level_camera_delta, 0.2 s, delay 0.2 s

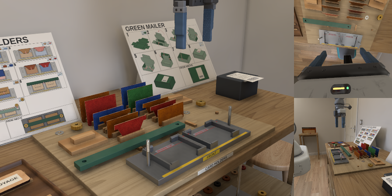R 106 95 665, 0 100 0, 61 0 79, 110. Base. Camera 1191, -1 33 94, 100 2 0

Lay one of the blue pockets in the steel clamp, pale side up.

R476502548500467500443 B499500500
